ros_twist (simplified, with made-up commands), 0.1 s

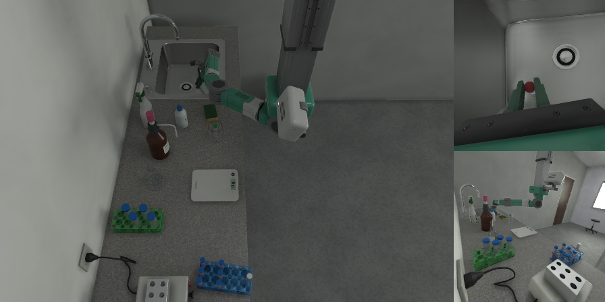R -524 -425 870, 9 -44 -90, -98 -18 -1, 20. Base. Camera 974 -267 2329, -57 1 -82, 1 100 0

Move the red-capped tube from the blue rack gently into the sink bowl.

twist: {linear: {x: -0.007, y: -0.023, z: -0.097}, angular: {x: 0.09, y: -0.01, z: 0.01}}
gripper: {position: 0.014}
cmd_vel: {linear: {x: 0.000, y: 0.000}, angular: {z: 0.00}}
